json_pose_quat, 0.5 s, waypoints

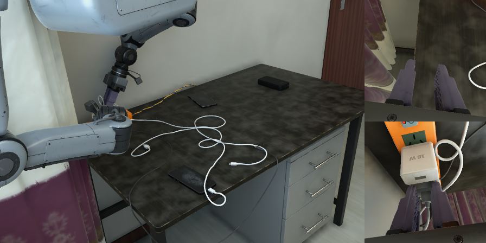R 490 -371 838, 20 48 -85, -92 39 0, 21. L 265 -108 845, 63 -29 -72, -42 -91 0, 30. Base. Camera -470 518 1380, 50 -74 -45, -84 -54 -7
{"right": {"position": [0.490, -0.371, 0.838], "rotation": [0.227, -0.532, 0.801, 0.151], "gripper": 0.021}, "left": {"position": [0.265, -0.108, 0.845], "rotation": [0.081, 0.906, -0.198, 0.366], "gripper": 0.030}, "base": [0.000, 0.000, 0.000]}

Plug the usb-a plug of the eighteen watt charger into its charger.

{"right": {"position": [0.488, -0.375, 0.848], "rotation": [0.229, -0.532, 0.801, 0.152], "gripper": 0.035}, "left": {"position": [0.265, -0.107, 0.845]}}
